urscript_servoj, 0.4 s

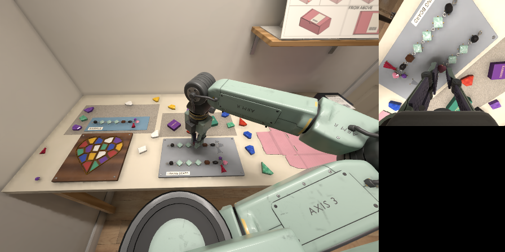R joints 90 108 -78 134 -68 85 102, 537 -106 842, 0 0 -100, 84 54 0, 19. Torso joints 562. Base. Head -11 49. Camera 233 -15 1289, 65 -13 -75, -20 -98 0
servoj([1.5743, 1.8935, -1.3550, 2.3415, -1.1904, 1.4912, 1.7831])
rq_move(216)
set_torso([0.562])
set_base([0.000, 0.000, 0.0000])
set_head([-0.1975, 0.8466])

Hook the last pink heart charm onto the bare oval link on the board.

servoj([1.7776, 1.8853, -1.4220, 2.2388, -1.2371, 1.4931, 1.9051])
rq_move(220)
set_base([0.000, 0.000, 0.0003])
